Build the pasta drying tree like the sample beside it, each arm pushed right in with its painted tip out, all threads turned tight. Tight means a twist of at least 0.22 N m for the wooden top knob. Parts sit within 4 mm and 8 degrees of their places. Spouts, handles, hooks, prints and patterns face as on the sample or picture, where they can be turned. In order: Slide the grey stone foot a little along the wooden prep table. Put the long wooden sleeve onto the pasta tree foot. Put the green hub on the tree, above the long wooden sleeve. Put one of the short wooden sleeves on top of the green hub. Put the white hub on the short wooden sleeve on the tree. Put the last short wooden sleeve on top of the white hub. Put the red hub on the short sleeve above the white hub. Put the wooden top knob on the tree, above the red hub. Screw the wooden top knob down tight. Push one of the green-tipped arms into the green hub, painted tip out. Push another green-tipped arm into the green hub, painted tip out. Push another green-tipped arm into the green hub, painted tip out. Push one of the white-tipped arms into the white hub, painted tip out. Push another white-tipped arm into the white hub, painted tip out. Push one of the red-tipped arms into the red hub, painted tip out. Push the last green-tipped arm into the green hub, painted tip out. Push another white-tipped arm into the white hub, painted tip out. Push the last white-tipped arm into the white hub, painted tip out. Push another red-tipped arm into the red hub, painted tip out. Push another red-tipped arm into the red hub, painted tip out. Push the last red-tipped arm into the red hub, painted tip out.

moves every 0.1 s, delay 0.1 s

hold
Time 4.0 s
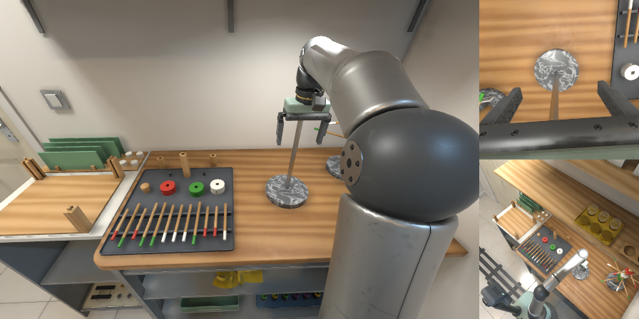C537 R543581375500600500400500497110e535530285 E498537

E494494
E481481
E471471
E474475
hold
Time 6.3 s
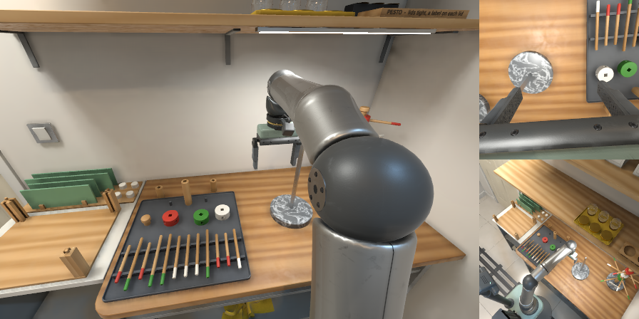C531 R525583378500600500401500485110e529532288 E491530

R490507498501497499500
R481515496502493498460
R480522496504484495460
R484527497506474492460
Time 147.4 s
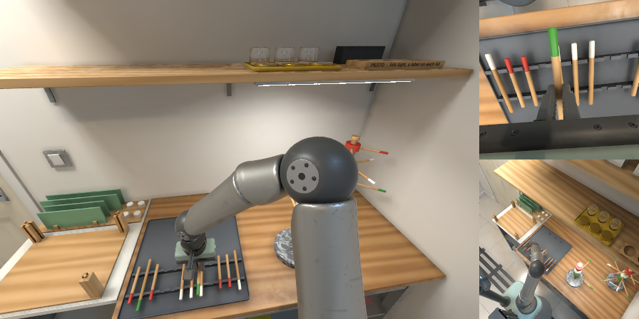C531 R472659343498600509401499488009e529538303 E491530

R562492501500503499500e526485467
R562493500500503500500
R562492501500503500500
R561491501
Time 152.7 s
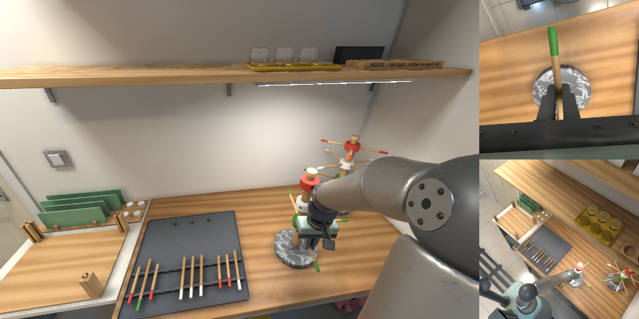C530 R554646352501600508400500505009e546531277 E491530

R504500505501496500500e507501500
R489500504501516500500
R497499505501504499500
R511499505501485500500
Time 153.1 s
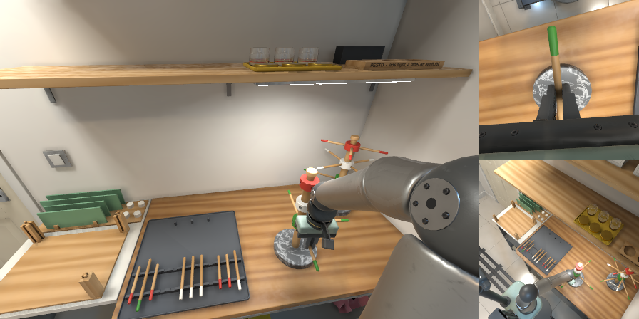C530 R554646353501600508400500504009e548531278 E491530

R502500505501497501500
R489500504501516500500
R496499504501505499500
R509499504502487500500
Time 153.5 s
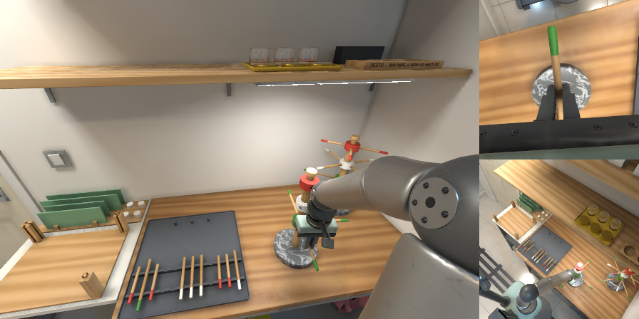C530 R554646353500600507400500504009e548531278 E491530

R507500501502491500500
R499500498501504499500
R497499498
R499499498
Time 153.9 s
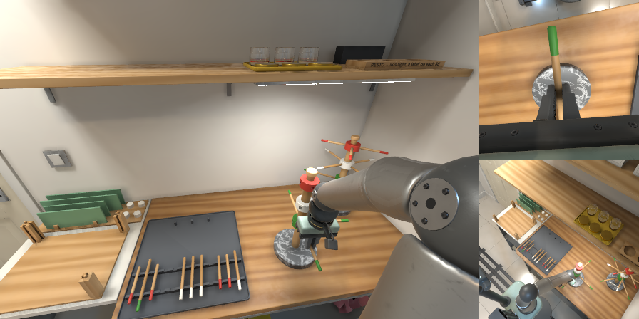C531 R556646352500600509400501496009e548531277 E491530

R500499498500501501500
hold
hold
R500500498500501500514
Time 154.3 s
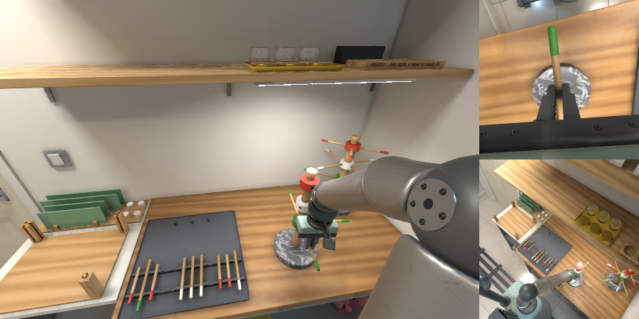C531 R555646352500600508400500498009e547531277 E491530

hold
hold
hold
hold
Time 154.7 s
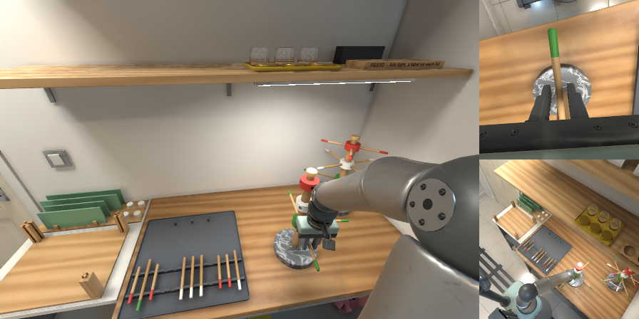C531 R555646352500600508400500499023e547531277 E491530

hold
R500490499
R498479498
R490477497
R480480497500499500500
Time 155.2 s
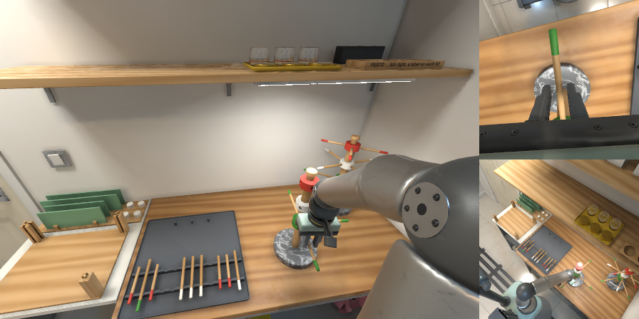C531 R555641352500600509400500499023e543530274 E491530

R464484497500498500500
R450491496500498500500
R445505497500497500500
R447519497500496500500
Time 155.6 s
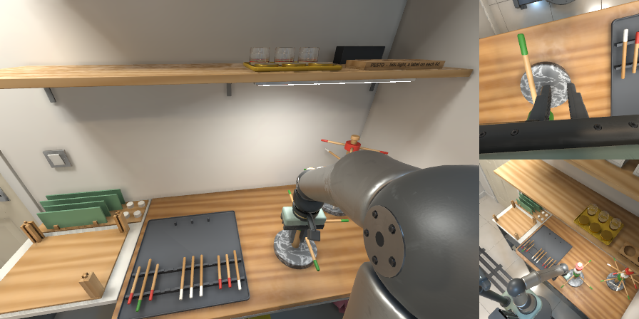C531 R537634350500600509400501496023e530528269 E491530

R451529499500496501500
R453535500500496501500e534507537
R455538500500496501500e531512547
R456539500500497501500e516515552
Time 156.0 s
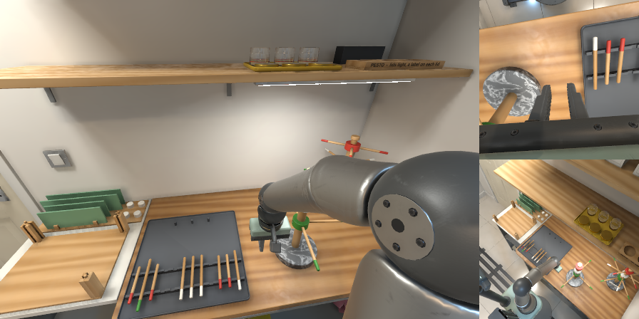C531 R517646350500600509400501491023e539530278 E491530

R458540501500497500500e502518553
R464539502501497500500
R477533502
R490524501
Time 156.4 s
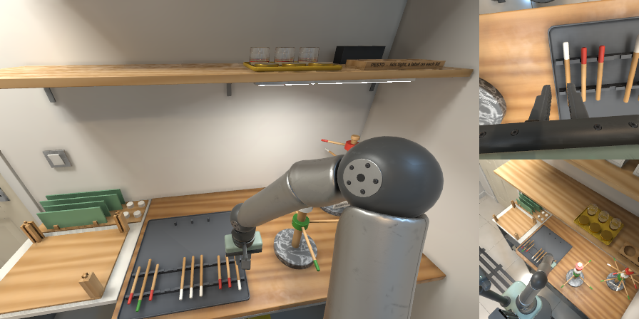C531 R499664350499600509401500485023e541538301 E491530

R497513501
hold
hold
hold
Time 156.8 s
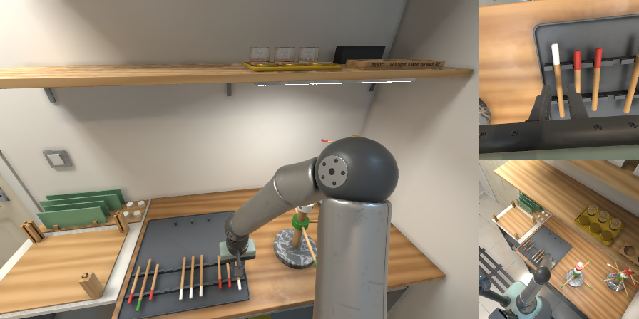C531 R496671350499600509401500485023e538541307 E491530

hold
hold
R501500500
R501500501
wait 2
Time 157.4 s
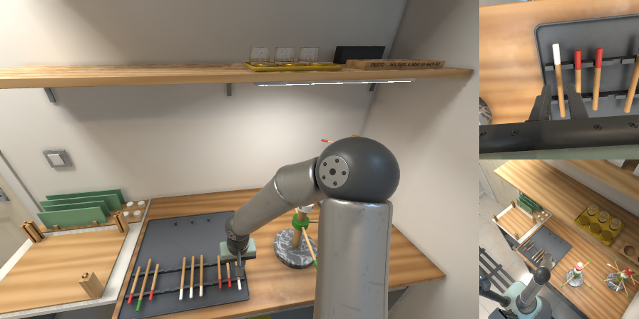C531 R497670350499600509401500485023e539541307 E491530

hold
R500510500
R500520501
R499523502499500500500
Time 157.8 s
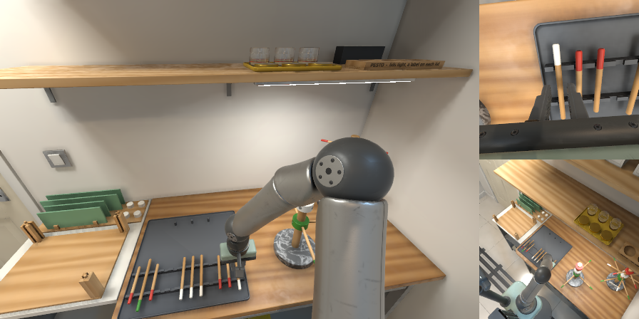C531 R497675351499600509401500485023e537543311 E491530

R499519502
R500511501
hold
hold
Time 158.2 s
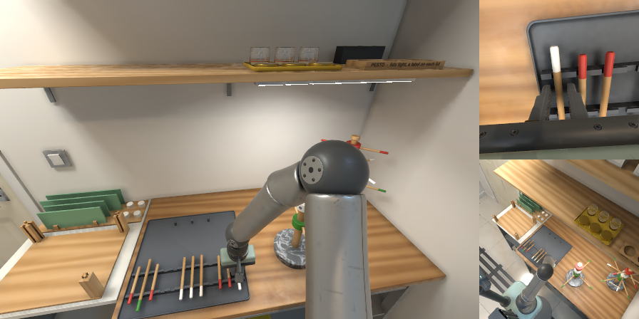C531 R497680351499600508401500485023e535546315 E491530

R500500500500500500477
hold
hold
hold
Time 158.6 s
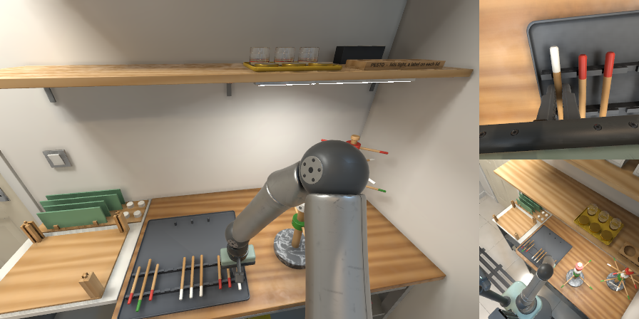C531 R497680351499600508401500485009e535546315 E491530

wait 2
R501488500
R501475502500499500500
R504464511500496500500e521489480
R507457523500491500500e525492482
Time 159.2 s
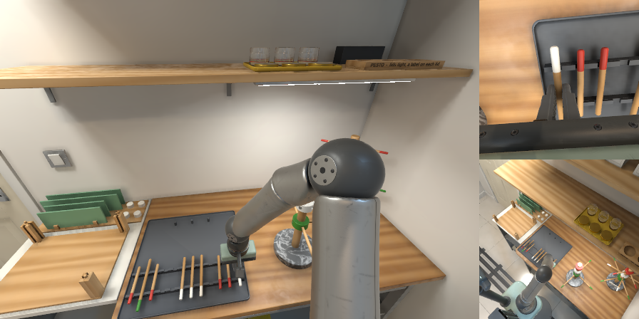C531 R497670353499600509402500482009e540542309 E491530

R510456534499483499500e526498491
R510459542499476498500
R511465546498471499500
R513469547498468499500
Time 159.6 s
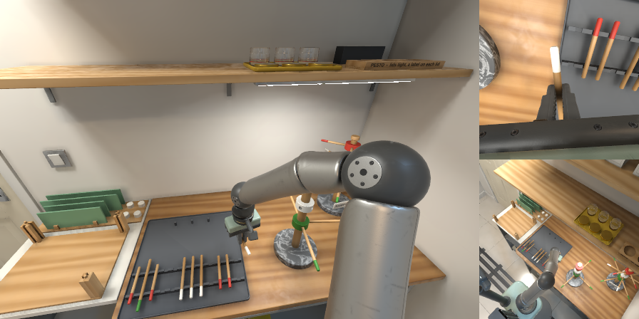C531 R502652370498600506413501450009e551544309 E491530

R516473548499467499500
R518476548499467499500e523526525
R523478547499467499500
R527480546500467500500
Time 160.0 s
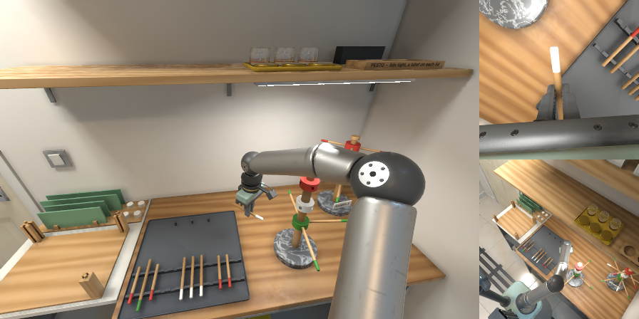C531 R509642389497600503443500418009e559552316 E491530

R532482542500467500500
R538484537500467500500
R544485530500467500500
R549486522499467501500e519522508
